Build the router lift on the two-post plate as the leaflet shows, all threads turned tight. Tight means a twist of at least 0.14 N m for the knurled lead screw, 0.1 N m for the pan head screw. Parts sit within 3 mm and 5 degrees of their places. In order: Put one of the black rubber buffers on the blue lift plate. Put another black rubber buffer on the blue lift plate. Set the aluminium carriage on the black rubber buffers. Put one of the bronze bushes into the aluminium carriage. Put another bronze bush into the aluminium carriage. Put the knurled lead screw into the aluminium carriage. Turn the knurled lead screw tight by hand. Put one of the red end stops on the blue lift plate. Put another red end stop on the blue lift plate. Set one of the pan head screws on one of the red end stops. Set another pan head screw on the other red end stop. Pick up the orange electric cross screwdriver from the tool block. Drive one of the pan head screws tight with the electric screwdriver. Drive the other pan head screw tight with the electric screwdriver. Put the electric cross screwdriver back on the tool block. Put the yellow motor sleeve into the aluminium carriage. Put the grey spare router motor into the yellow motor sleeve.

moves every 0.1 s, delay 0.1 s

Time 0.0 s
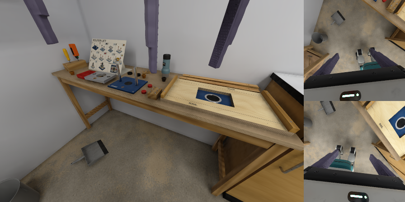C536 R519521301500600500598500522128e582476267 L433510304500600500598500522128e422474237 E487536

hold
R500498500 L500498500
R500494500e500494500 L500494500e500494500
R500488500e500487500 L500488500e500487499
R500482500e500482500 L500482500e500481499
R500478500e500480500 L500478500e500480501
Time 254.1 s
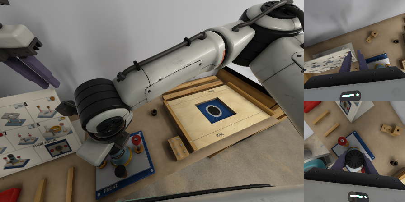C547 R468596278476597511541500591058e551517302 L414559318496598521598500519023e374521249 E494547

hold
hold
hold
R501497499
R501491499
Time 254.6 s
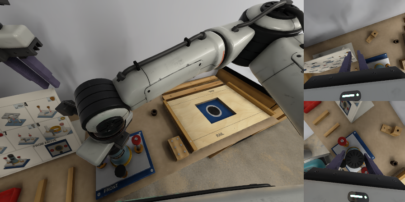C547 R468596279476597511541500591076e551517302 L414559318496598521598500519023e374521249 E494547

R500476500
R501461501
R510457506
R523462512500500499500
R535472519
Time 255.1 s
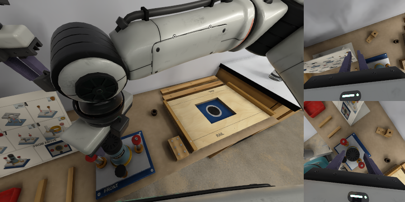C547 R471579280476597511541500591076e555511301 L414559318496598521598500519023e374521249 E494547

R542482523e549498497
R545487525e552502495
R545488525e551505492
R546488525
R546488526
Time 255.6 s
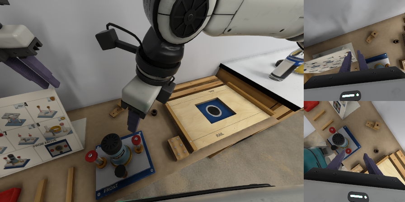C547 R497569294476597511541500591076e587512297 L414559318496598521598500519023e374521249 E494547

R545488526
R545488525
R544488524
R542488523e530506481
R532491518e522503485
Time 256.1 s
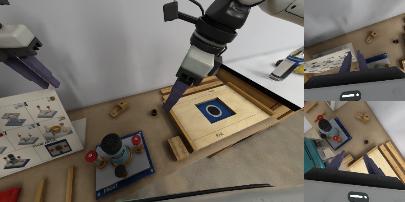C547 R519563307476597510541500591076e605517289 L414559318496598521598500519023e374521249 E494547

R521494512
R510498506
hold
R500500501
hold
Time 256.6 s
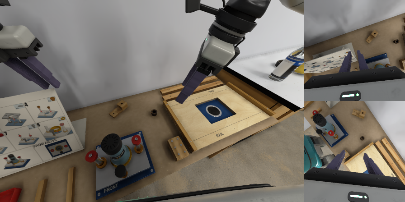C547 R527561311477597510541500591076e611519285 L414559318496598521598500519023e374521249 E494547

hold
hold
hold
hold
hold
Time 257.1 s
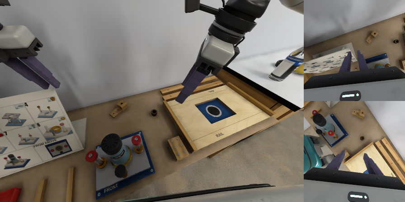C547 R527561311477597511541500591076e611519285 L414559318496598521598500519023e374521249 E494547

hold
hold
hold
hold
hold
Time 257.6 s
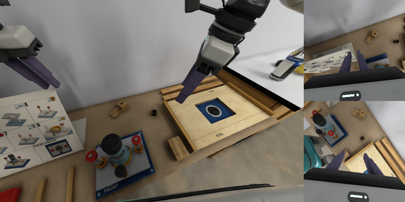C547 R527561311477597511541500591076e611519285 L414559318496598521598500519023e374521249 E494547

done
